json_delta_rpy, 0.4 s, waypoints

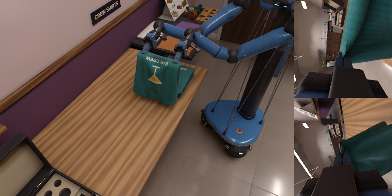R 849 -178 356, 75 54 -38, -30 -22 -93, 7. L 724 0 354, 75 54 -38, -31 -22 -93, 8. Base. Camera 1319 931 1144, -28 -65 -70, -90 42 -3

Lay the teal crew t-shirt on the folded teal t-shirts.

{"right": {"position": {"x": -56.7, "y": -35.4, "z": -14.2}, "rotation": {"roll": -0.8, "pitch": 1.5, "yaw": 0.7}, "grip": 0.05}, "left": {"position": {"x": -59.1, "y": -35.8, "z": -12.0}, "rotation": {"roll": -1.2, "pitch": 1.8, "yaw": 1.2}, "grip": 0.05}, "base": {"forward": 0.1, "left": 0.1, "turn_left": 0.0}}
